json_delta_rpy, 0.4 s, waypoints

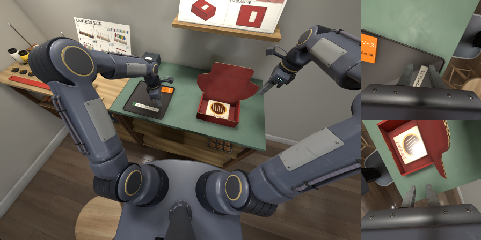R 479 -335 235, 2 16 -99, 87 -49 -6, 24. L 494 163 82, -2 -10 -100, -100 -7 2, 36. Base. Head 5 60. Camera 39 5 671, 50 4 -87, 9 -100 0

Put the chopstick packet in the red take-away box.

{"right": {"position": {"x": 60.5, "y": -17.1, "z": -8.0}, "rotation": {"roll": -5.0, "pitch": 0.7, "yaw": 17.5}}, "left": {"position": {"x": 1.9, "y": 95.1, "z": -26.5}, "rotation": {"roll": 5.6, "pitch": -1.3, "yaw": -17.0}}, "base": {"forward": 0.1, "left": 0.0, "turn_left": 0.0}}
